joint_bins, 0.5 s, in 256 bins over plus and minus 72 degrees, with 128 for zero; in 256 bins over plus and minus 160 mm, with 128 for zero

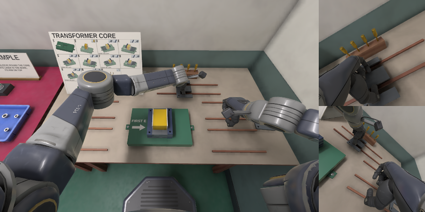R joints 86 98 -106 133 50 -51 64, 382 -271 113, 0 0 -100, 100 0 0, 16, tips 17 25 107, 17 69 107, 7 44 74, -10 40 66, -21 39 59. L joints -9 76 -97 48 51 -50 77, 622 -137 17, -1 -21 -98, -100 2 0, 23, tips 17 -20 107, 17 -73 108, 6 -45 63, -10 -41 56, -22 -41 51. Torso joints 521. Base. Head 0 55. Camera 106 -2 591, 57 0 -82, 0 -100 0

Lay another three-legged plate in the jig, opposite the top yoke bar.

128 128 128 128 128 128 128 44 128 128 128 128 128 128 128 128 128 128 128 128 128 128 128 129 130 130 130 129 125 127 22 128 128 128 128 128 128 128 128 128 127 127 127 128 128 128 128 128 128 128 128 128
